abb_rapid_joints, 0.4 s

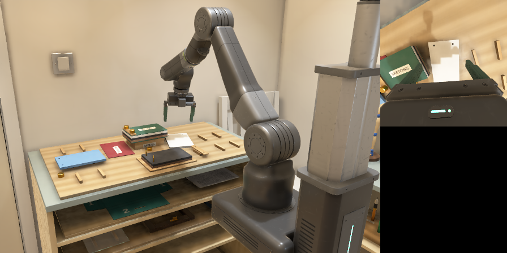R joints -1 50 66 0 54 -161, 700 -52 115, 18 0 -98, -31 -95 -6, 110. Torso joints 420. Base. Camera -579 654 550, 82 -49 -31, -51 -86 1
MoveAbsJ [-1.2,49.6,66.1,-0.1,54.1,-160.6], vmax, fine, tool0;
g_MoveTo 110.0;
Set_torso [420.4];
Set_base [0.0,0.0,0.0];

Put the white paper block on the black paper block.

MoveAbsJ [0.4,58.1,56.9,2.9,61.0,-163.9], vmax, fine, tool0;
Set_base [0.0,0.1,0.0];
